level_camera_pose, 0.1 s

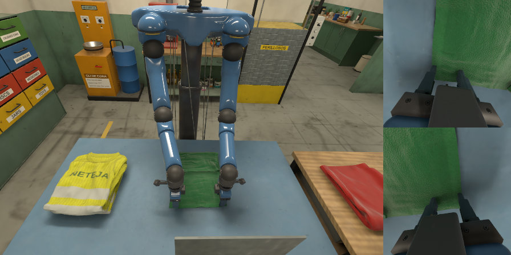R -41 872 455, 0 100 1, 4 1 -100, 52. L 192 873 468, 0 100 1, -4 -1 100, 52. Base. Camera 1690, 3 65 76, 100 -5 0
R490718364500600501504501400052 L548718367500600501496499600052 B500500500

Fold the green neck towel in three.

R489718364500600501504501400052 L548719367
